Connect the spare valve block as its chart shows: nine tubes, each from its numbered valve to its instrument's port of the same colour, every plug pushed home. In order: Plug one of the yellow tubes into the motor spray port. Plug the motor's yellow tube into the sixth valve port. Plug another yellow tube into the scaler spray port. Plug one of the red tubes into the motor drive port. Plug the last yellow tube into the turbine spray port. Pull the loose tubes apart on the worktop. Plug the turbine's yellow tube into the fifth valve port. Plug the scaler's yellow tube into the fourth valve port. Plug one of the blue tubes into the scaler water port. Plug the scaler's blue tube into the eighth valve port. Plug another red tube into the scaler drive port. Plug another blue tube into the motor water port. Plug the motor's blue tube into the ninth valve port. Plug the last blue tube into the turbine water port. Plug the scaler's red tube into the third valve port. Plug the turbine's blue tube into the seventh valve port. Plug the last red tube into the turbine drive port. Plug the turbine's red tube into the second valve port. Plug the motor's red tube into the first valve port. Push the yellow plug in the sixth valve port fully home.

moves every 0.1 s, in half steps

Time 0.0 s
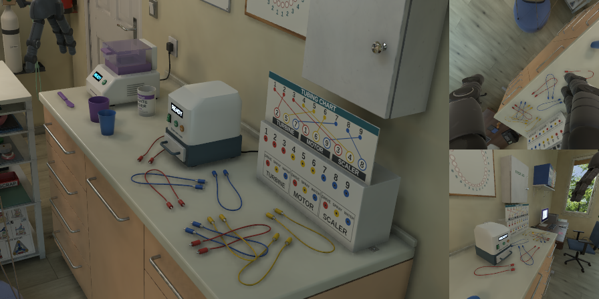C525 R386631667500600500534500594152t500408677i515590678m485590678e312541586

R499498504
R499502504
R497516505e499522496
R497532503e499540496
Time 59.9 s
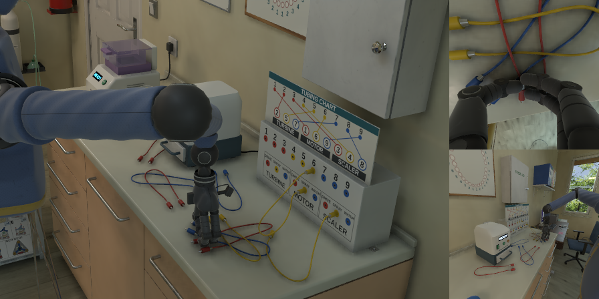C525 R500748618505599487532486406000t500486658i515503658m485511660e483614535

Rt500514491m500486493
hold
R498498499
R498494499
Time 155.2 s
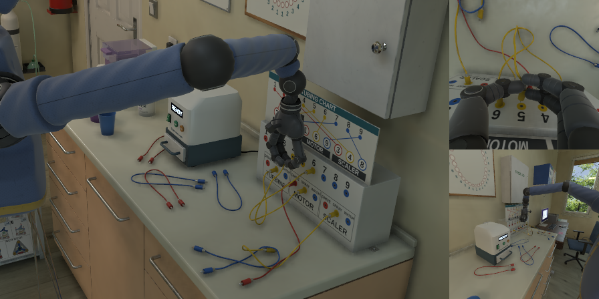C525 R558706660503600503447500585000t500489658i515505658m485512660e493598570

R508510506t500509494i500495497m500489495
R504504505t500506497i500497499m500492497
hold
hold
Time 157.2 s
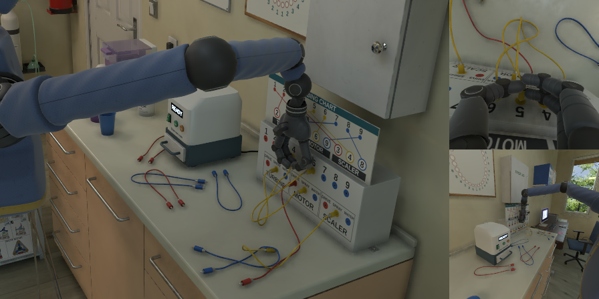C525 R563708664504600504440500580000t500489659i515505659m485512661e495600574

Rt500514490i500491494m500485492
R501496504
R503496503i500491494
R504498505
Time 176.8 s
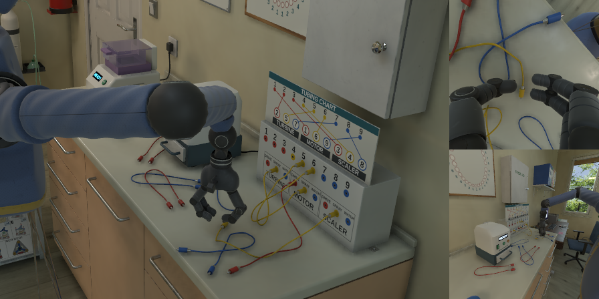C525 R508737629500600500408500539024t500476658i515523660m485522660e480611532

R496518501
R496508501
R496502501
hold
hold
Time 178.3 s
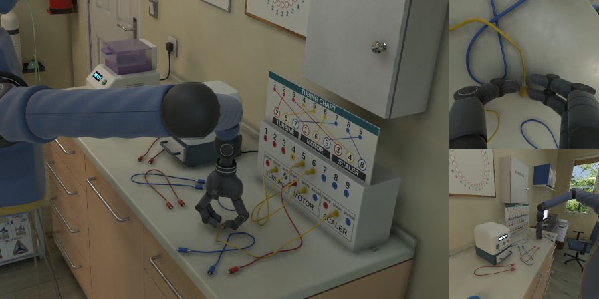C525 R512745636499600500410500543016t500480658i515519660m485519660e487615541

R498514501501500498500e501512498
R498510501
R496504501
hold
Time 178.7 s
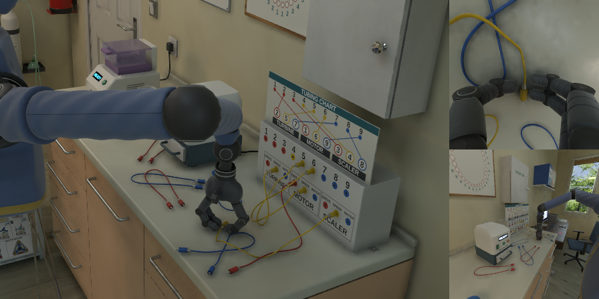C525 R512748636500600500410500543018t500479658i515519661m485520660e487616541

R498498501
Rt500504500i500495499m500496500
Rt500505500i500494499m500495500
hold
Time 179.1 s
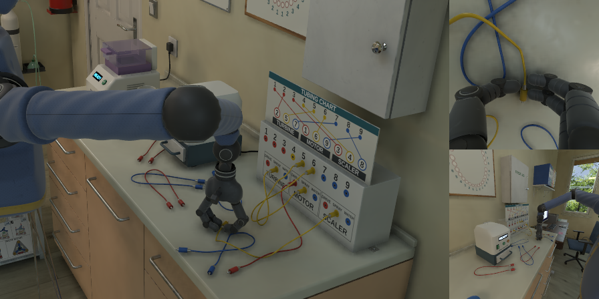C525 R512748635500600500410500543010t500483658i515515660m485516660e487616541

Rt500504500i500495500m500495500
Ri500496500m500495500
Rt500503500i500495500m500495500
Rt500499500i500495500m500501500
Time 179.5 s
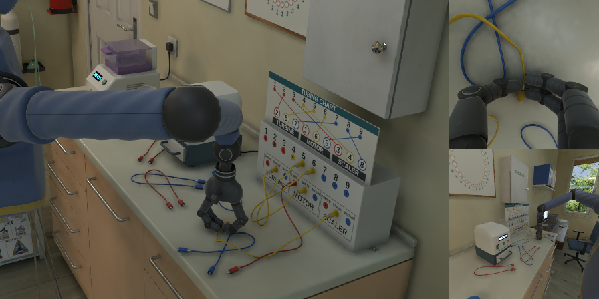C525 R512748635500600500410500543003t500485659i515510660m485512660e487616540

Rt500501499i500499500m500498499
Rt500507495i500496497m500494496
Rt500513492i500492494m500488494
hold
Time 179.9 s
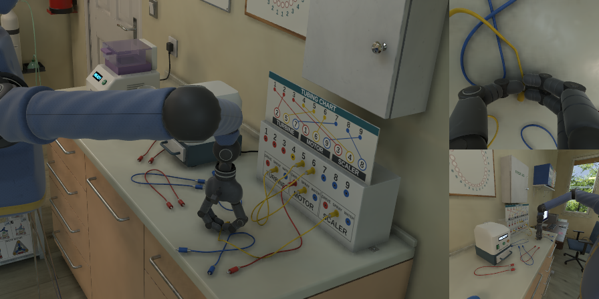C525 R512748635500600500410500543000t500488657i515506658m485511659e487616540

Rt500512494i500492496m500489495
Rt500512493m500488494
Rt500512493i500493496
Rt500512493i500492496m500487494
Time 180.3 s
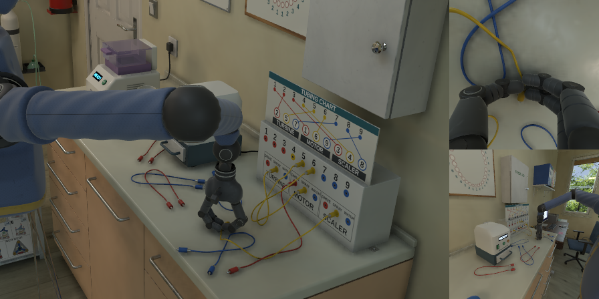C525 R512748635500600500410500543000t500488657i515505658m485512660e487616540

hold
hold
R498492501
R498486501t500513492i500492495m500486493
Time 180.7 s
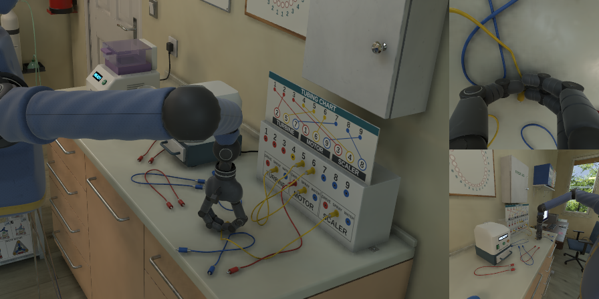C525 R512747635500600500410500543000t500488658i515505659m485511660e487616540

R497472503
R497454503
R499434502
R502422506e484464496
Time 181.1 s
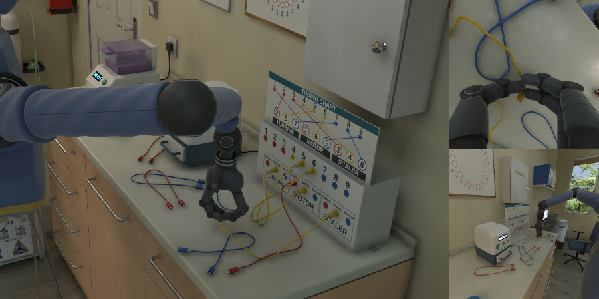C525 R512737636500600501410500543000t500489658i515505659m485511660e485612538

R510416514498506501500e489458505
R520416521498510501500e494460514
R532422535500516500500e501466525
R543432544500520500500e510472535
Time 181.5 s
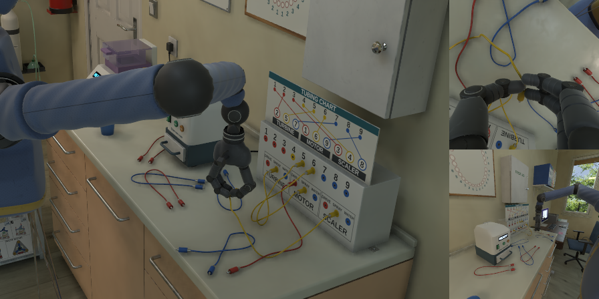C525 R518719641501600501414500552000t500489658i515505658m485511660e483603541

R551436550502524499500e513470546
R554442554502526499500
R557444557501526498500
R558448559501528498500
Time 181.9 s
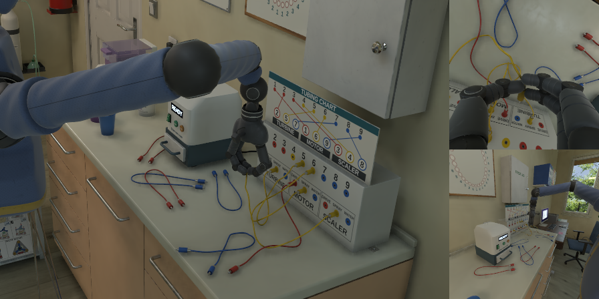C525 R531707653501600502426500567000t500489658i515504658m485511660e486597553

R560458560501528498500
R562468560501528496500e523490568
R559482556501526496500e520492567
R551492550501522498500e520504559
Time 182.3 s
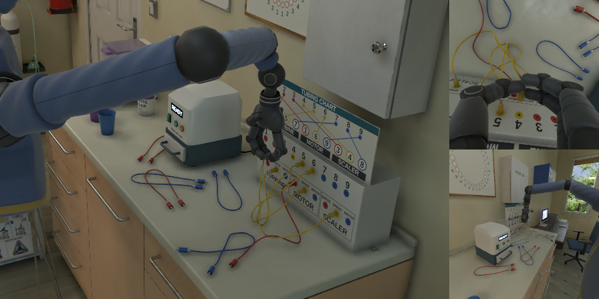C525 R544702666503600502441500581000t500489658i515504658m485511660e490594568

R542504538501516498500
R533512528501510496500
R524518518
R516516514
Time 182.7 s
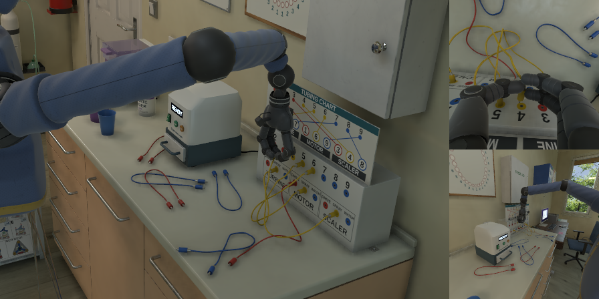C525 R551705671504600502447500585000t500489658i515504658m485511660e494596576

R508510508
R504504505
hold
hold
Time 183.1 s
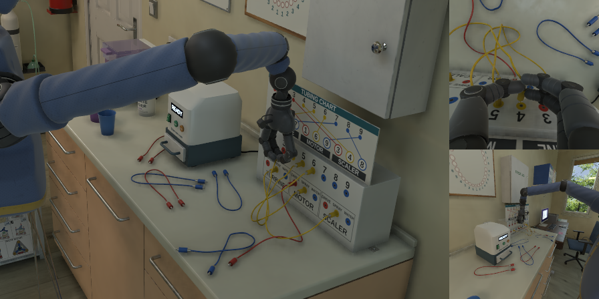C525 R553707672504600503446500584000t500489658i515504658m485511660e495598578

hold
hold
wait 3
R501500504500492500500
R505504505500484500500
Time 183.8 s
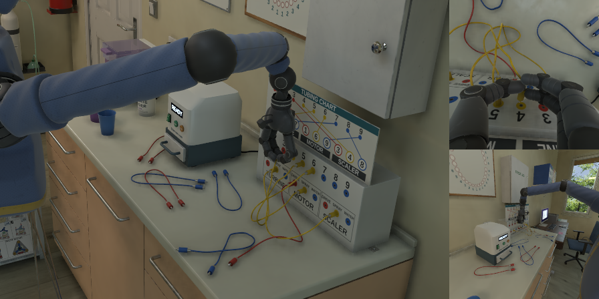C525 R553707672504600503444500583000t500489658i515504658m485511660e495598578

R506504507500484500500
R506502507500486500500
R506500507500490500500
R506498507
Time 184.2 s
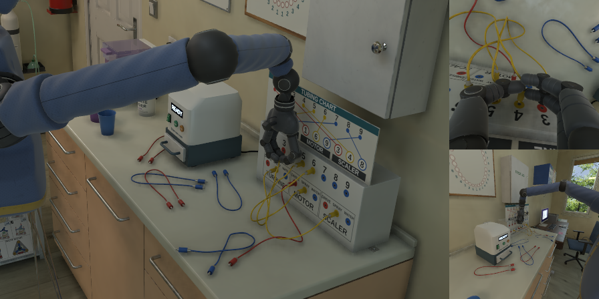C525 R555708673504600503436500577000t500489658i515504658m485511660e495598579

R506498507
R504498507
R501496504
hold
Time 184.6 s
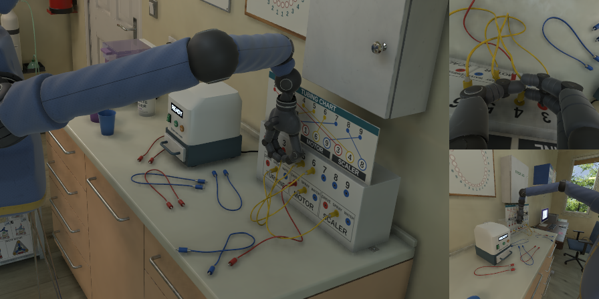C525 R556708674504600503436500577000t500489658i515504658m485512660e496598581

hold
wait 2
R501496502
R503496503
R504496505
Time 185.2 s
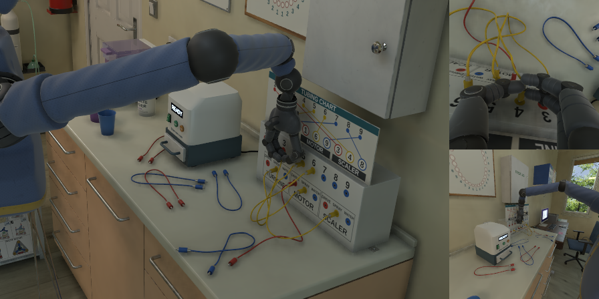C525 R557708674504600503436500577000t500489658i515504658m485512660e496598581

R506496507
R510496508
R511496509
R511496509
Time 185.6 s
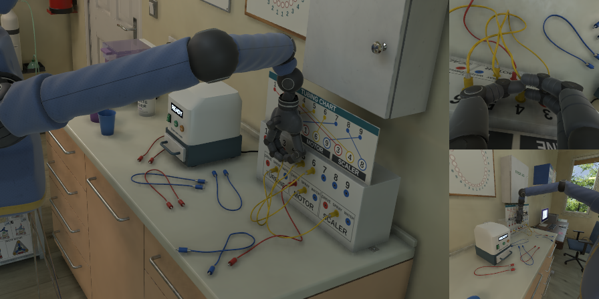C525 R558708675504600503436500577000t500489658i515504658m485512660e496599583

hold
hold
R499498502
hold
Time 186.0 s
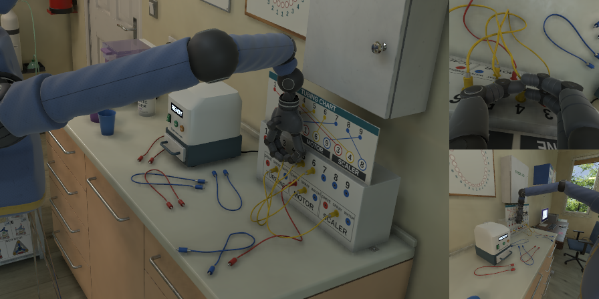C525 R558708675504600504436500577000t500489658i515504658m485512660e496599583

hold
hold
R496496501
hold
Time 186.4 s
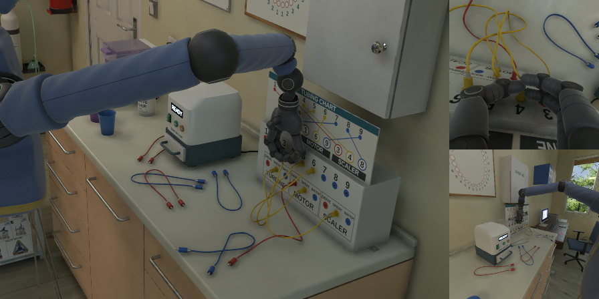C525 R558708675504600504436500577000t500489658i515504658m485512660e496599582

hold
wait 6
R499496502t500512492i500494496m500486493
R504496505t500505496i500501499m500493496
R506496507t500497499i500509501m500501498
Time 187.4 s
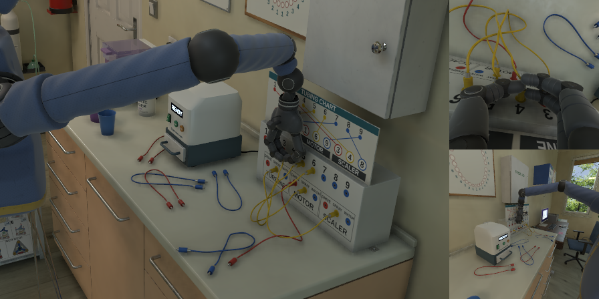C525 R558708675504600503436500577000t500489658i515504658m485512660e496599583

Rt500493501i500513502m500505500
Rt500492501i500512502m500505500
Rt500493501i500507501m500505500
Rt500493502i500502500m500502500
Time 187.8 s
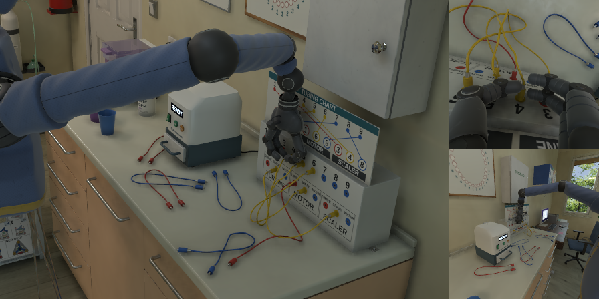C525 R558708675504600503436500577010t500485657i515517660m485517660e496599583

Rt500493502
Rm500499500
R505496503t500493503
R502496501
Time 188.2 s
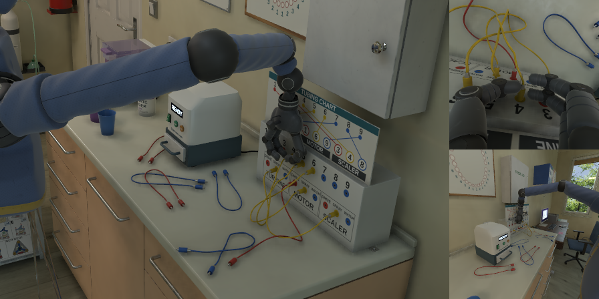C525 R558708675504600503436500577012t500483657i515517660m485517660e496599583

hold
R499494498
R495490495
R488482493
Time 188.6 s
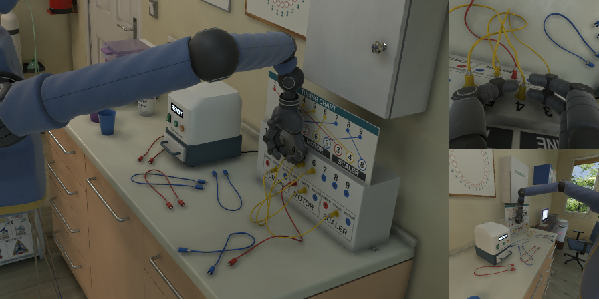C525 R559707675504600503436500577016t500478660i515517660m485517660e496598583

R481474491500498500500t500500501
R469468484500490500500t500498499i500505500m500506500
R455470471500478500500
R438480457498462501500e476480442
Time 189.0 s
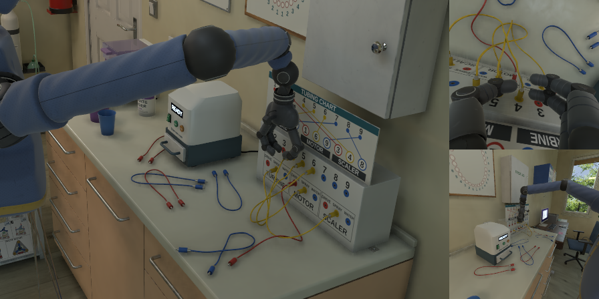C525 R552702671504600504430500571022t500476659i515520660m485521660e493595575

R423492440498444501500t500500499e472484429
R415506432499432502500i500501500e469494417
R411520427499426502500e468504415
R411528425497422503500e469510417
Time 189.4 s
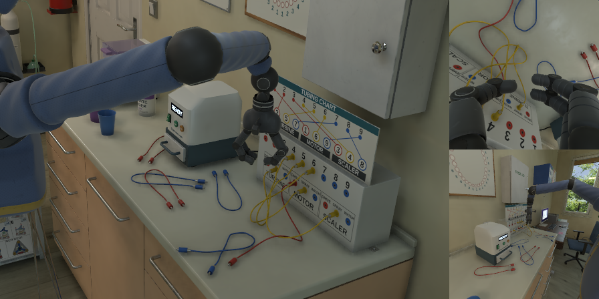C525 R535704656503600504404501530024t500476658i515522660m485523660e486592557

R411532425497420503500e468512422
R411536427496420501500e466514422
R409540425496420501500e466520422
R413540426498422501500e465522425
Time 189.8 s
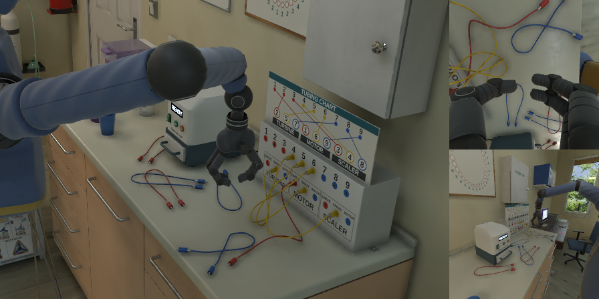C525 R516712639501600502405502469024t500476658i515522660m485523660e478595540

R413542426498422501500
R414542428496422501500
R414544428496422501500
R414544430498422501500e457542425
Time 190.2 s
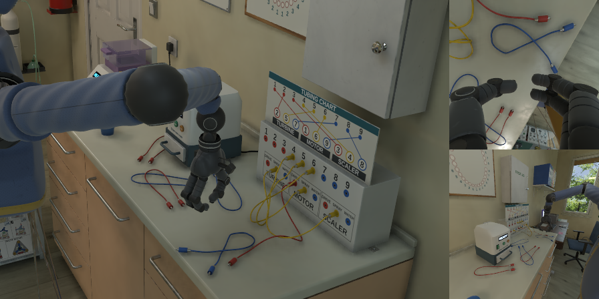C525 R498722622500600501439501421024t500476658i515522660m485523660e470602523

R416544430498424501500e453542426
R425542438498432499500
R439544450498444499500
R455540465498460501500e477562452
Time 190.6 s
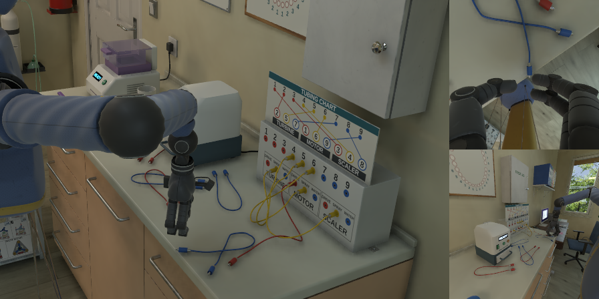C525 R482733608501600500486501401024t500476658i515522660m485523660e461612509

R474534480498476501500e489560468
R487526491498488501500
R494514500
R496506501
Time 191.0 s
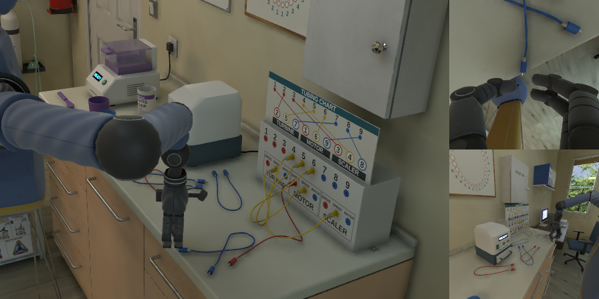C525 R479739605500600500498500400024t500476658i515522660m485523660e460619506

hold
hold
hold
hold
hold
